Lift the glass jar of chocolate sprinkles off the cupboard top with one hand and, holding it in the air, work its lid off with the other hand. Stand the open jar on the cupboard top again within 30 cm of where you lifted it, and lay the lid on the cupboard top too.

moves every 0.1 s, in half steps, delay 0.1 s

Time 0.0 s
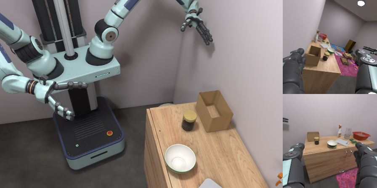C545 R437694434597521485485498401152t500408677i515590678m485590678e334609485 L585689560498512401410457497152t500592677i515409678m485409678e518627612

hold
R507502501t500504500i500497500m500497500
R519508505t500507500i500493500m500493500
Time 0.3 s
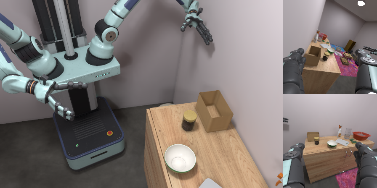C545 R438694434597521485485498401152t500408677i515590678m485590678e334609485 L585689560498512401410457497152t500592677i515409678m485409678e518627612

R539516512500500503500t500509500i500490500m500490500
R563524519500498506500t500510500i500490500m500490500
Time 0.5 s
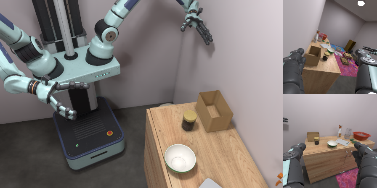C545 R440695434597521485485498401148t500414677i515584679m485584679e334609484 L585689560498512401410457497152t500592677i515409678m485409678e518627612

R580528523500498506500t500509500i500490500m500490500
R590532526502498507500t500507499i500490499m500490499
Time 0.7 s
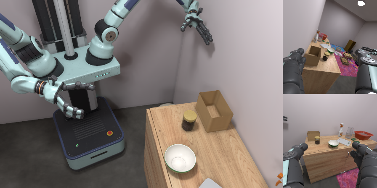C545 R448697437596523486486498401134t500421677i515578679m485578679e338610481 L585689560498512401410457497152t500592677i515409678m485409678e518627612

R596536529502500507500t500506499i500490499m500490499
R599536528502500507500t500506500i500491500m500491500
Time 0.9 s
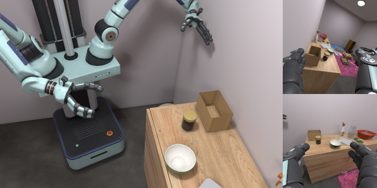C545 R457701439596525487487499401123t500425677i515571678m485571678e344611477 L585689560498512401410457497152t500592677i515409678m485409678e518627612

R599536528499498507500t500507500i500496500m500496500
R599536528499498507500i500499500m500499500
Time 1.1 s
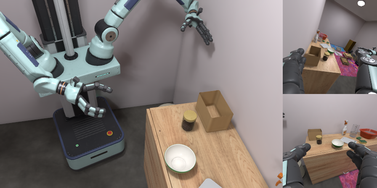C545 R468705442595528487487499401114t500429677i515566678m485566678e352613473 L585689560498512401410457497152t500592677i515409678m485409678e518627612

R598536530502500507500t500503501i500494500m500494500
R598536530502500507500t500498500i500498500m500498500
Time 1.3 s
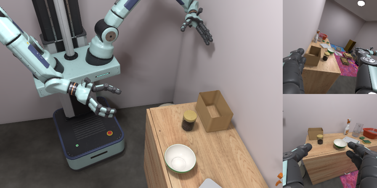C545 R478709445595530488488499401110t500432677i515565678m485565678e361616471 L585689560498512401410457497152t500592677i515409678m485409678e518627612

R597536527499498507500t500501500
R597536527499498507500t500502500i500499500m500499500e589528497
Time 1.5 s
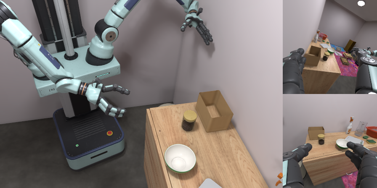C545 R489713449594533489488499401108t500432677i515562678m485562678e370618470 L585689560498512401410457497152t500592677i515409678m485409678e518627612

R597538524502500507500t500511500i500493500m500493500e588532501
R597540524502500507500t500502500i500501500m500501500e589534507
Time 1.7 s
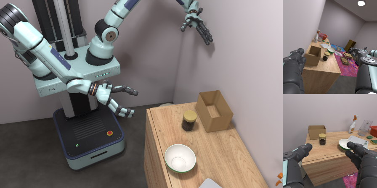C545 R499717451593535490489499401105t500434677i515562678m485562678e380621469 L585689560498512401410457497152t500592677i515409678m485409678e518627612

R597544524500500506500e590538511
R596546523500500506500
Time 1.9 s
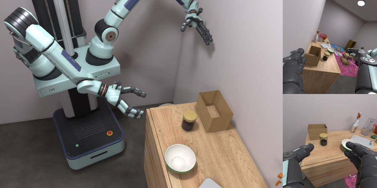C545 R509722454592537490490499401100t500437677i515560678m485560678e389625469 L585689560498512401410457497152t500592677i515409678m485409678e518627612

R593550520501498508500
R591554519
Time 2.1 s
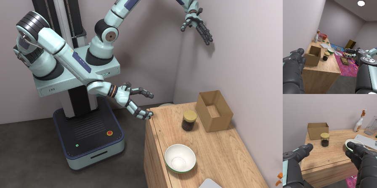C545 R519727457591540491490500400105t500435677i515563678m485563678e398629470 L585689560498512401410457497152t500592677i515409678m485409678e518627612

R589558515500500506500e579558512
R586562512500500506500
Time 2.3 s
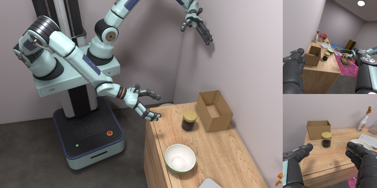C545 R529733459591542492491500400105t500435677i515563678m485563678e407634472 L585689560498512401410457497152t500592677i515409678m485409678e518627612

R580560510500500506500
R573556509500500506500
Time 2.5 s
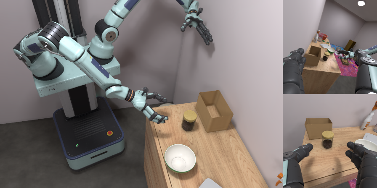C545 R538740460590544493492500400105t500435677i515563678m485563678e415641473 L585689560498512401410457497152t500592677i515409678m485409678e518627612

R557544506500500506500
R539530504
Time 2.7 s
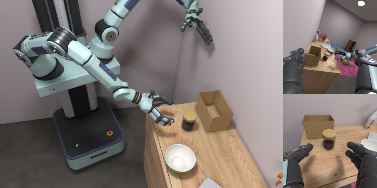C545 R545746462589546493492500400105t500435677i515563678m485563678e422648474 L585689560498512401410457497152t500592677i515409678m485409678e518627612

R521514500
R508504499500500500500
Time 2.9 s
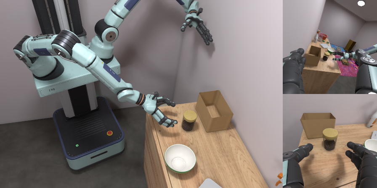C545 R549748462588547493492500400105t500435677i515563678m485563678e425652475 L585689560498512401410457497152t500592677i515409678m485409678e518627612

hold
hold
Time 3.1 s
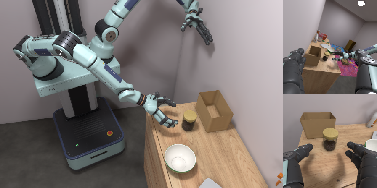C545 R550749462588547493492500400105t500435677i515563678m485563678e426653476 L585689560498512401410457497152t500592677i515409678m485409678e518627612

hold
R501502498
R508508499t500504500i500496500m500496500
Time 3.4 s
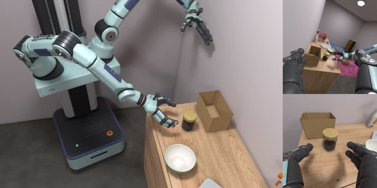C545 R550749462588547493492500400105t500435677i515563678m485563678e426653476 L585689560498512401410457497152t500592677i515409678m485409678e518627612

R520518498t500505500i500495500m500495500
R535530498i500495500m500495500e521544497
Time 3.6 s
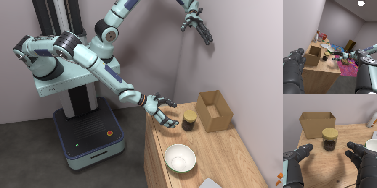C545 R551750462588547493492500400101t500437677i515561678m485561678e427654476 L585689560498512401410457497152t500592677i515409678m485409678e518627612

R547538497t500503500i500495500m500495500e525558495
R551540496i500495500m500495500
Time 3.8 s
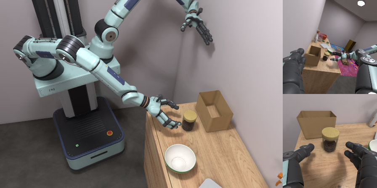C545 R555753462588547493492500400096t500440677i515558678m485558678e429658475 L585689560498512401410457497152t500592677i515409678m485409678e518627612

R548536496t500502500i500495500m500495500
R547530497t500503500i500495500m500495500
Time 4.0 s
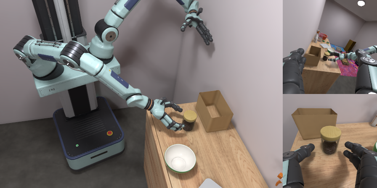C545 R561757461588547493492500400092t500441677i515555678m485555678e432665475 L585689560498512401410457497152t500592677i515409678m485409678e518627612

R545526496t500503500i500495500m500495500
R537522497t500504500i500495500m500495500
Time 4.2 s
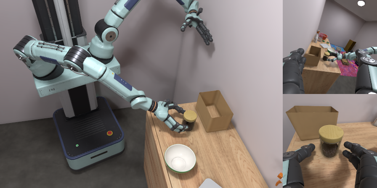C545 R565761461588547493492500400087t500442677i515552678m485552678e434671475 L585689560498512401410457497152t500592677i515409678m485409678e518627612

R528516498i500495500m500495500
R514508499t500504500i500495500m500495500
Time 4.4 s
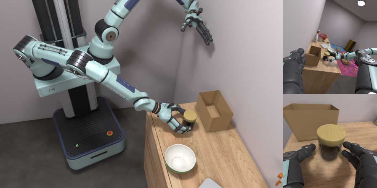C545 R569763460588547493492500400082t500444677i515549678m485549678e436677476 L585689560498512401410457497152t500592677i515409678m485409678e518627612

Rt500504500i500495500m500495500
Rt500505500i500495500m500495500
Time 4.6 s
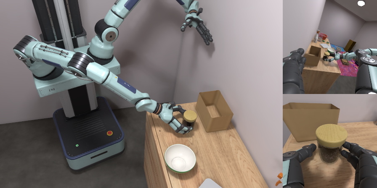C545 R570764460588547493492500400077t500447677i515546678m485546678e437680476 L585689560498512401410457497152t500592677i515409678m485409678e518627612

R500498500t500505500i500495500m500495500
Rt500505500i500495500m500495500
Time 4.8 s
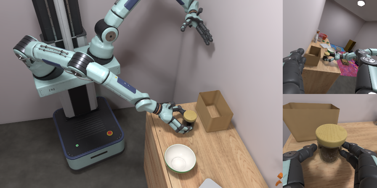C545 R570764460588547493492500400071t500449677i515544678m485544678e437680476 L585689560498512401410457497152t500592677i515409678m485409678e518627612

Rt500505500i500495500m500495500
R500500500t500505500i500495500m500495500
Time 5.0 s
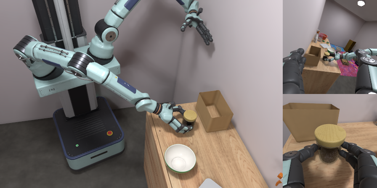C545 R570763460588547493492500400066t500452677i515541678m485541678e437680476 L585689560498512401410457497152t500592677i515409678m485409678e518627612

Rt500508499i500494499m500494499
Rt500517496i500488497m500488497
Rt500525494i500482496m500482496
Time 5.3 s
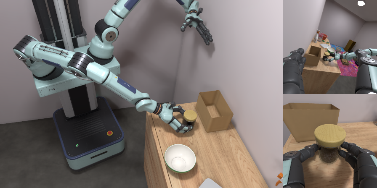C545 R571763460588547493492500400064t500453677i515540678m485540678e437680476 L585689560498512401410457497152t500592677i515409678m485409678e518627612

hold
Rt500525495i500480496m500480496
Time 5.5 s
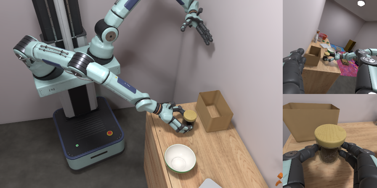C545 R571764460588547493492500400062t500455676i515539678m485540678e437680476 L585689560498512401410457497152t500592677i515409678m485409678e518627612

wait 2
R497492500 L496500489503502497500t500496500i500504500m500504500
R497484500 L491500474506506492500t500493500i500507500m500507500
R494468500497500500500 L483500455512510486500t500491500i500509500m500509500
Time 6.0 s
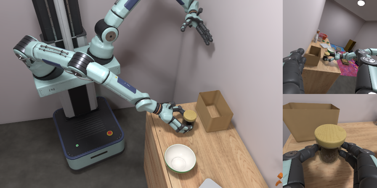C545 R570763460588547493492500400062t500455676i515539678m485540678e437679476 L585689560497513401410458497152t500591677i515411678m485411678e518626611

R493458499 L478504439517514480500t500490500i500510500m500510500
R490448502496498499500 L475504430519516477500t500491500i500510500m500510500
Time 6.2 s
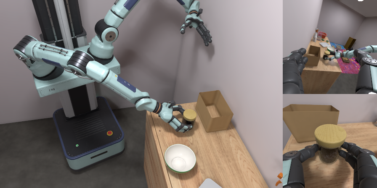C545 R570761460588547493492499400062t500455676i515539678m485540678e437677477 L583690555495517402408462499145t500585677i515417678m485417678e517625609

R487444500494498500500 L473504423522518477500t500493500i500510500m500510500
R484440500492500501500 L473504420522518477500t500494500i500510500m500510500
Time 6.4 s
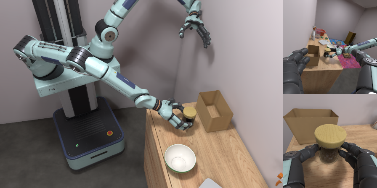C545 R569756460588547493493498400062t500455676i515539678m485540678e436672477 L581690548491524403405470502132t500578677i515424678m485424678e515622606

R480442502489500501500 L472504422522518477500t500494500i500511500m500511500
R472448502482498500500 L472504422522518477500t500493500i500509500m500509500
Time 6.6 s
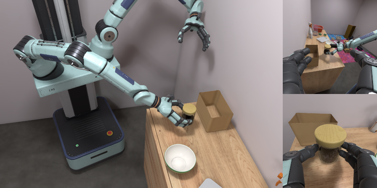C545 R567750460588547491493495400062t500455676i515539678m485540678e435665480 L578691539486532406403478506122t500574677i515430678m485430678e513619602

R465454502477496499500 L472502422522518474500t500493500i500504500m500504500
R462464502476496501500 L472502422522518474500t500492500i500503500m500503500
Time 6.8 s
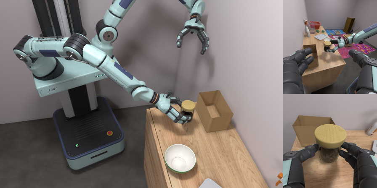C545 R565744461588546489494489401062t500455676i515539678m485540678e434658484 L575692531483541410402485512111t500570677i515436678m485436678e511617599

R462474502475496502500 L470504420521518476500t500499500i500504500m500504500
R465480502476498501500 L472504419522518477500t500503500i500501500m500501500
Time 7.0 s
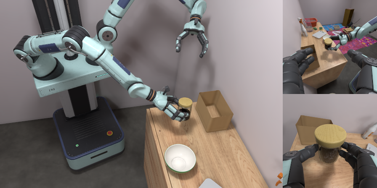C545 R561740461588545487495481402062t500455676i515539678m485540678e433652489 L572693523482549415402493518105t500565677i515438678m485438678e509614596

R469482500477498499500 L470504420523518475500t500500499
R476488501482498500500 L472506419522518474500i500500499m500500499
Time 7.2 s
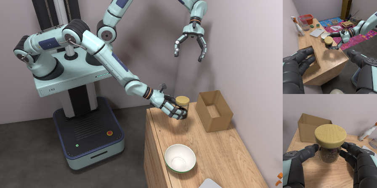C545 R557738461588544484497472404062t500455676i515539678m485540678e433647494 L569694515480557420403500524104t500566677i515440678m485440678e507613593

R483490499489500501500 L470512417521518476500t500490500i500507500m500507500
R492496501494500500500 L471516416521518476500t500498500i500499500m500499500
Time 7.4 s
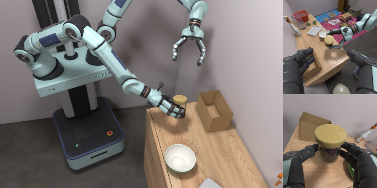C545 R554736461589543482497465406062t500455676i515539678m485540678e434645498 L566694506481565427405507531103t500565676i515439678m485439678e506612591

L470520415521516476500t500499500i500498500m500498500
L470528412521516476500
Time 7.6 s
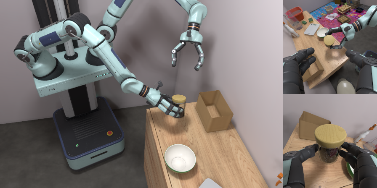C545 R553736461588542481497463407062t500455676i515539678m485540678e434644500 L563696498482572433408512538095t500561677i515443678m485443678e507612588

L470536412519516477500
L473542420517514480500
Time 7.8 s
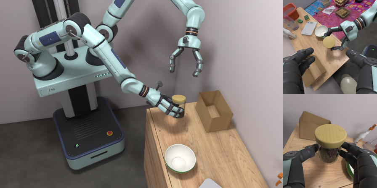C545 R553736461588542481497463407062t500455676i515539678m485539678e434644500 L560699488484578440412517545100t500562677i515440678m485440678e508613585

L479542432513510485500
L485532453509508489500
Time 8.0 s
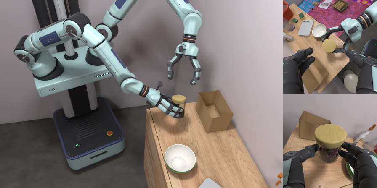C545 R553736461588542481497463407062t500455676i515539678m485539678e434644500 L557704480487583446416520551100t500562677i515439678m485439678e511614580

R500498500 L490520471506504492500
L496510486
